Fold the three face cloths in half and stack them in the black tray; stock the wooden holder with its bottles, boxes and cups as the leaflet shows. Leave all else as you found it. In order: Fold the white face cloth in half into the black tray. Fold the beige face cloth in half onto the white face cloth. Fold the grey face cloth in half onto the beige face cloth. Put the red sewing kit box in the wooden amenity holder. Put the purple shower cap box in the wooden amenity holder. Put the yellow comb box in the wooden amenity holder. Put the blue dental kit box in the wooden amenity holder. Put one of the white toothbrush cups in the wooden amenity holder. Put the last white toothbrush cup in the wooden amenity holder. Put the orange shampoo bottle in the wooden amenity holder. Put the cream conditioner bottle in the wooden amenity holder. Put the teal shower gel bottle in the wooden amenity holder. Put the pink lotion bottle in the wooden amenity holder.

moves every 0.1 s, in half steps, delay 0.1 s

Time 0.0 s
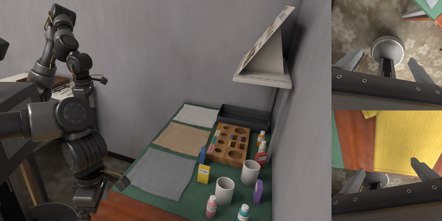C528 R457631344500600500497500400110e400552320 L417613457500600500497500400110e384522513

hold
R500498500 L500498500
R500492500e500492500 L500492500e500492500
R500482500e500482500 L500482500e500482500
R500472500e500472500 L500474500e500472500
R499466502e500466500 L499466502e502466501
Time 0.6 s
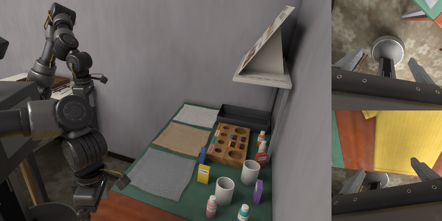C528 R457628344500600500497500400110e400549320 L417610457500600500497500400110e384519513

R499458502e500458500 L499458502e500458500
R500450500e500454500 L500450500e497454500
R498442499e498450503 L500444500e494452501
R500448500e499452502 L500448500e497454500
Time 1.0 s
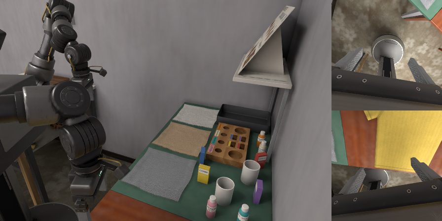C528 R457618344500600500497500400110e399540320 L417600457500600500497500400110e383510513

R500454500e499454502 L499454502e500456500
R500458500e500458500 L500458500e500456500
R500456500e500456500 L500456500e500456500
R500456500e500456500 L500454500e500456500
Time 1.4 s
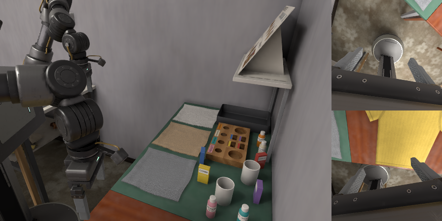C528 R457609344500600500497500400110e399531320 L417591457500600500497500400110e383501513

R500456500e500456500 L500456500e500456500
R500458500e500458500 L500460500e501458498
R500456500e500458500 L500458500e500458500
R500458500e500458500 L500458500e500458500
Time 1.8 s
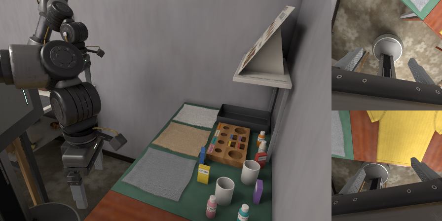C528 R457600344500600500497500400110e399522320 L417582457500600500497500400110e383492513

R500458500e500458500 L500458500e500456500
R499460502e501458498 L499458502e500456500
R499456502e500456500 L499454502e500456500
R500456500e500456500 L500456500e500456500
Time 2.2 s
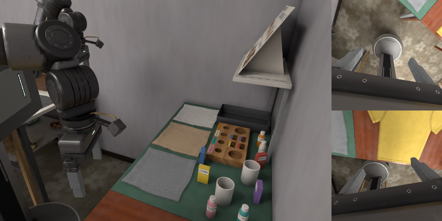C528 R457591344500600500497500400110e399513320 L417573458500600500497500400110e383483513

R500454500e500456500 L498456499e500456500
R500456500e500456500 L500458500e503456500
R500456500e500456500 L500456500e502456501
R500456500e500456500 L500456500e500456500
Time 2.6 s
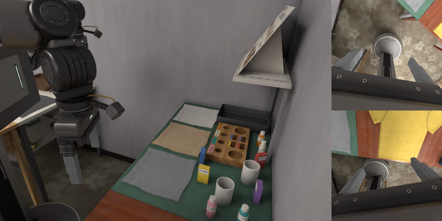C528 R457582344500600500497500400110e399504320 L417564457500600500497500400110e383474513

R500456500e500456500 L500456500e500456500
R500456500e500456500 L500456500e500456500
R500454500e500456500 L500456500e500456500
R500454500e500456500 L500456500e500456500
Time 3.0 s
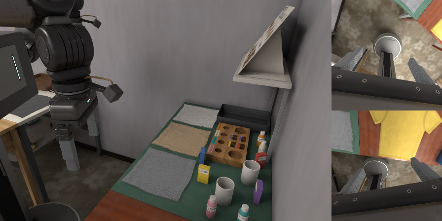C528 R457574344500600500497500400110e399495320 L417556457500600500497500400110e383465513

R499456502e500456500 L499456502e500456500
R499458502e500456500 L499456502e500456500
R500458500e500456500 L500456500e500456500
R500458500e501458498 L500458500e503458500
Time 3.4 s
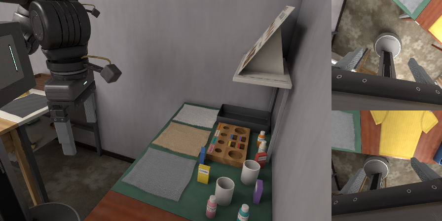C528 R457564344500600500497500400110e399486320 L417546458500600500497500400110e383456513

R500464500e501460498 L500464500e506458499
R500472500e502466497 L500472500e506462499
R498480499e501476498 L500480500e504474498
R500488500 L500488500e500488500
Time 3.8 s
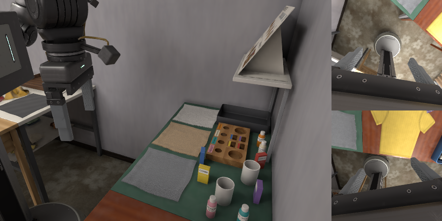C528 R457558344500600500497500400110e400479320 L417540457500600500497500400110e384448513

hold
hold
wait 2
R500500503
R504504508498498499500
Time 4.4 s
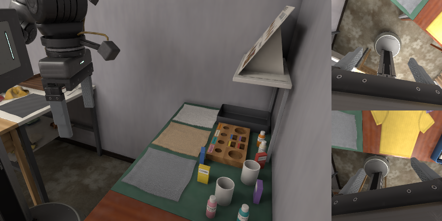C528 R457557344500600500497500400110e400478320 L417539457500600500497500400110e384448513

R511512515497494498500
R517522524498490496500e521518508
R525530534496486495500e530528509
R529538545497484493500e537534514
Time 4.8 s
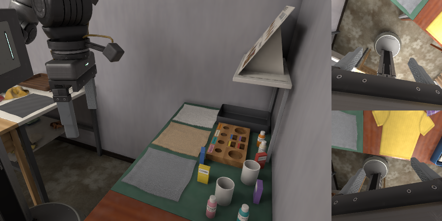C528 R460561349502600498503498400110e404481322 L417539458500600500497500400110e384448513

R534544556497482490500e541538521
R535552569498478489500e544546524
R536558581499476487500e549554527
R535564593502476487500e551564528
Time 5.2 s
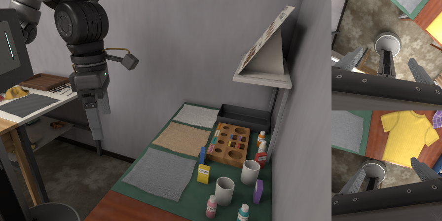C528 R466570360509600497515496401110e413491327 L417539457500600500497500400110e384448513

R533568606506476485500e552574534
R529572616509476484500e549584534
R523572628513476482500e546594535
R517570636515478481500e542602537
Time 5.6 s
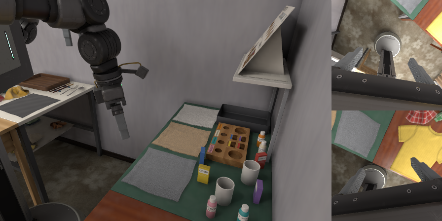C528 R473585382519598503532497405110e424507335 L417539457500600500497500400110e384448513

R508566642520482482500e537612541
R501560645524486483500e528618540
R495554643527490482500e520626541 Le497504500
R490546640530496482500e511634544
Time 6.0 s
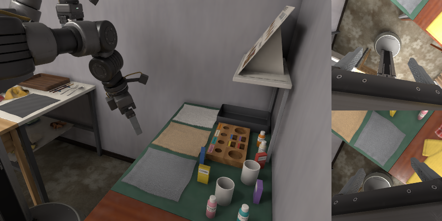C528 R474598411529594520543506410110e430531344 L417539458500600500497500400110e383448513

R487536630533502484500e499636543
R487530616534510487500e487636542
R488526597532516489500e477634543
R490522581530522492500e467632543
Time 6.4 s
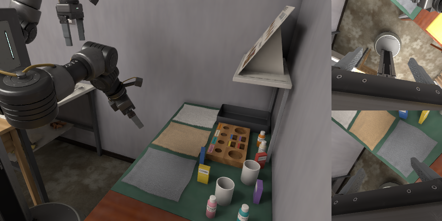C528 R472605437539584538541521411110e428558354 L417539458500600500497500400110e384448513

R492522560529528496500e456628545
R495526538526534501500e447622541
R496534517522538503500e438616540
R496540499518540505500e432608538
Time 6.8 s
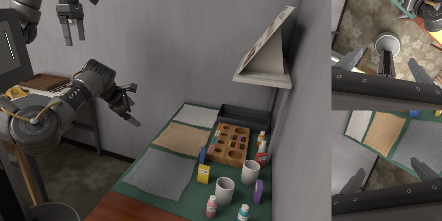C528 R471611448550575544519539410110e419583363 L417539458500600500497500400110e384448513

R491548484515540510500e429598536
R489554470510540514500e427586534
R485562462506540516500e425578533
R479566456503538517500e425568530
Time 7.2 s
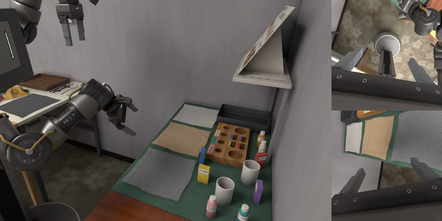C528 R468623443553577535490547412110e404601370 L417539457500600500497500400110e384448513

R474566453500534517500e430558527
R470564452497532518500e437548524
R467560453497528518500e442540520
R467552460497524515500e449532518
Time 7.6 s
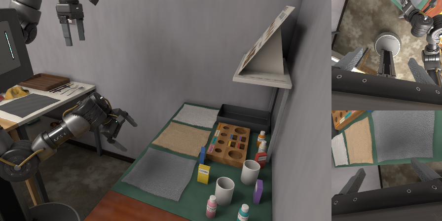C528 R463635434550583524467544416110e390611375 L417539457500600500497500400110e384448513

R471546465495520514500e458524515
R473538472496516512500
R479526481499510509500
R486516488498506506500
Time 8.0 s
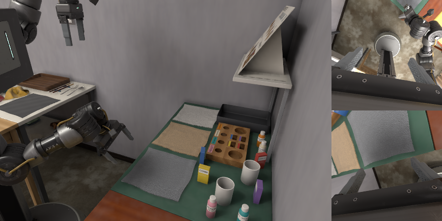C528 R457643427544588516452538421110e383616378 L417539457500600500497500400110e384448513

hold
hold
hold
hold
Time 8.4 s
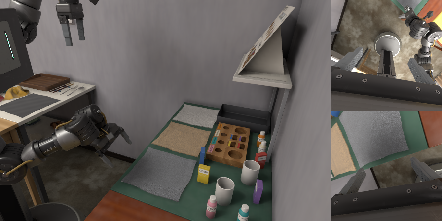C528 R456645426543589515450537422110e382616379 L417539457500600500497500400110e384448513

R500500500
hold
L502504497498496499500
L506508492496492499500
L511514488496488499500
L514518483493482500500
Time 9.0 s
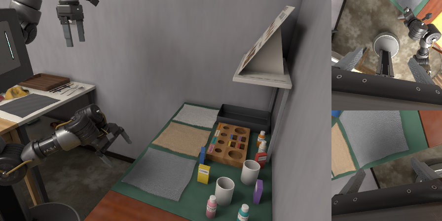C528 R456645426543589515450537422110e382616378 L419541456500600498504498400110e386449513

L518524478490478500500e539522508
L520528472488472499500e546530511
L525532468486468500500e550534508
L525536464483462500500e554538511
